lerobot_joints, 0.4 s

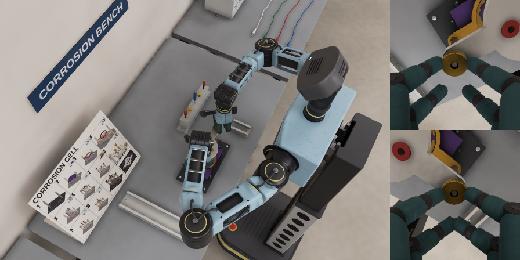R joints 71 15 -80 110 74 -101 139, 348 20 1014, 0 0 -100, 68 -73 0, 19, tips 18 -18 130, 19 17 131, -19 4 126, -19 -5 126. L joints 95 73 -103 139 -96 83 -50, 329 229 1014, 1 0 -100, -43 -90 -1, 22, tips 19 18 132, 19 -20 132, -19 -17 131, -19 16 131. Torso joints 782. Base. Camera 49 750 2329, 25 -43 -87, -84 -54 3
{"right_j1.pos": 71.0, "right_j2.pos": 15.2, "right_j3.pos": -79.8, "right_j4.pos": 110.1, "right_j5.pos": 74.4, "right_j6.pos": -100.8, "right_j7.pos": 138.8, "right_grip.pos": 17, "right_thumb_x.pos": 18.1, "right_thumb_y.pos": -17.9, "right_thumb_z.pos": 130.0, "right_index_x.pos": 18.6, "right_index_y.pos": 16.8, "right_index_z.pos": 130.8, "right_middle_x.pos": -18.6, "right_middle_y.pos": 4.1, "right_middle_z.pos": 125.8, "right_ring_x.pos": -18.6, "right_ring_y.pos": -5.2, "right_ring_z.pos": 126.0, "left_j1.pos": 95.4, "left_j2.pos": 73.4, "left_j3.pos": -103.4, "left_j4.pos": 139.0, "left_j5.pos": -95.8, "left_j6.pos": 83.5, "left_j7.pos": -49.8, "left_grip.pos": 20, "left_thumb_x.pos": 18.8, "left_thumb_y.pos": 18.4, "left_thumb_z.pos": 131.8, "left_index_x.pos": 18.6, "left_index_y.pos": -19.8, "left_index_z.pos": 131.7, "left_middle_x.pos": -18.6, "left_middle_y.pos": -16.6, "left_middle_z.pos": 131.3, "left_ring_x.pos": -18.6, "left_ring_y.pos": 16.5, "left_ring_z.pos": 131.1, "t1.pos": 781.5, "forward.pos": 0.0, "left.pos": 0.0, "turn_left.pos": 0.0}

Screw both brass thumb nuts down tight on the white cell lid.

{"right_j1.pos": 71.0, "right_j2.pos": 15.1, "right_j3.pos": -79.7, "right_j4.pos": 109.9, "right_j5.pos": 74.4, "right_j6.pos": -100.8, "right_j7.pos": 139.3, "right_grip.pos": 4, "right_thumb_x.pos": 19.2, "right_thumb_y.pos": 14.1, "right_thumb_z.pos": 112.9, "right_index_x.pos": 14.6, "right_index_y.pos": -29.2, "right_index_z.pos": 92.8, "right_middle_x.pos": -18.6, "right_middle_y.pos": -27.0, "right_middle_z.pos": 100.6, "right_ring_x.pos": -18.6, "right_ring_y.pos": 26.3, "right_ring_z.pos": 100.8, "left_j1.pos": 95.3, "left_j2.pos": 73.4, "left_j3.pos": -103.5, "left_j4.pos": 139.1, "left_j5.pos": -96.0, "left_j6.pos": 83.5, "left_j7.pos": -49.2, "left_grip.pos": 3, "left_thumb_x.pos": 18.7, "left_thumb_y.pos": -16.0, "left_thumb_z.pos": 110.3, "left_index_x.pos": 18.6, "left_index_y.pos": 28.8, "left_index_z.pos": 95.0, "left_middle_x.pos": -18.6, "left_middle_y.pos": 27.0, "left_middle_z.pos": 99.2, "left_ring_x.pos": -18.6, "left_ring_y.pos": -27.0, "left_ring_z.pos": 99.9, "t1.pos": 781.6, "forward.pos": -0.1, "left.pos": 0.1, "turn_left.pos": 0.0}
